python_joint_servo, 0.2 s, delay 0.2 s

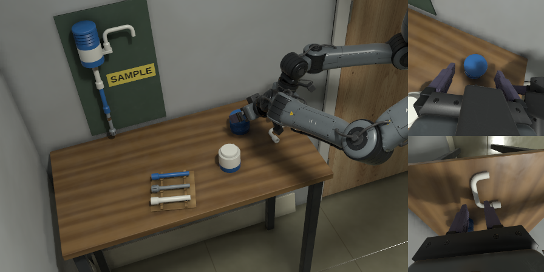R joints 0 0 -4 93 -31 -77 6, 471 -151 829, 24 13 -96, -49 87 0, 36. L joints 41 8 -67 65 -24 -24 45, 575 -121 879, 44 -57 -69, -79 -61 0, 94. Torso joints 536. Base. Camera 511 1101 1947, 12 -71 -69, -99 -10 -7
right.servo_j([0.007, -0.002, -0.071, 1.622, -0.539, -1.345, 0.105])
right.gripper.move(0.036)
left.servo_j([0.708, 0.140, -1.163, 1.132, -0.419, -0.419, 0.785])
left.gripper.move(0.094)
torso.move(0.536)
base.move(0.000, 0.000, 0.000)

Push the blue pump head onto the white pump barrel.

right.servo_j([0.005, 0.005, -0.080, 1.621, -0.533, -1.337, 0.108])
left.servo_j([0.709, 0.133, -1.166, 1.117, -0.415, -0.414, 0.780])
